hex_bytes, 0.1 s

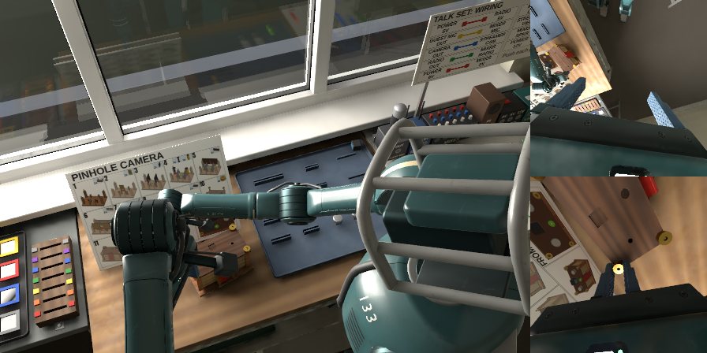R -240 1126 669, 0 100 0, 13 0 -99, 17. L -140 659 299, 0 100 0, -28 0 -96, 110. Base. Camera 1226, -1 77 63, 100 2 0

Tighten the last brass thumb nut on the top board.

800800800800800800FFF800800800800800800000800800800
